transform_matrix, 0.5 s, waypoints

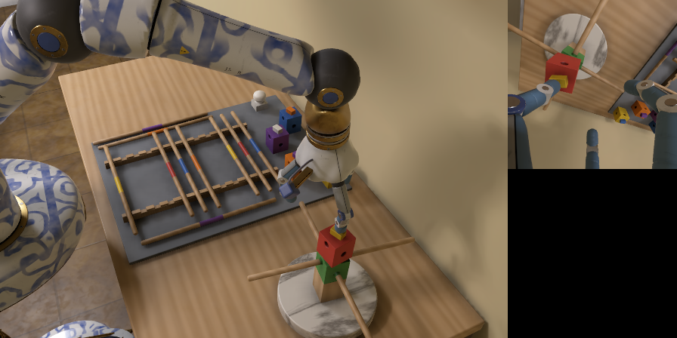R 600 -242 217, 13 7 -99, 8 99 8, 94, tips 0 -55 146, 47 27 146, -48 27 146. Base. Camera 272 -706 807, 29 67 -68, 92 -40 0
matrix: -0.989 0.076 0.126 0.600 0.086 0.994 0.073 -0.242 -0.119 0.083 -0.989 0.217; gripper: 0.094; thumb: 0.000 -0.055 0.146; index: 0.047 0.027 0.146; middle: -0.048 0.027 0.146
base: 0.000 0.000 0.000

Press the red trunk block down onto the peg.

matrix: -0.989 0.076 0.125 0.600 0.086 0.994 0.074 -0.240 -0.118 0.084 -0.989 0.205; index: 0.048 0.028 0.146; middle: -0.048 0.028 0.146
